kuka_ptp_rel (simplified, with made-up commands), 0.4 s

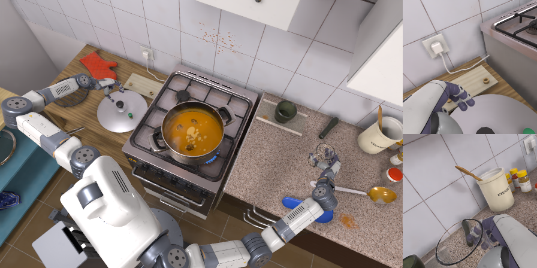R joints 55 31 -12 57 68 -48 34, 804 -339 326, 45 79 -42, 88 -47 5, 59, tips 15 11 124, 20 84 125, 4 86 125, -13 87 122, -28 82 109. L joints 74 106 -101 90 131 -30 -21, 390 614 144, 9 -33 -94, -96 -27 0, 60, tips 15 -9 124, 24 -84 125, 6 -85 125, -10 -40 66, -21 -39 59. Torso joints 666. Base. Camera 116 -257 1326, 34 29 -89, 72 -69 5

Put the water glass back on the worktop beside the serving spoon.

R: PTP_REL {A1 -2.96, A2 -1.42, A3 1.27, A4 -2.55, A5 2.46, A6 2.86, A7 -5.62}
R: GRIP(43.7)
R: SET_thumb({thumb_x 1.5, thumb_y 0.0, thumb_z 0.0})
R: SET_little({little_x 0.3, little_y -2.3, little_z -0.3})
L: GRIP(60.5)
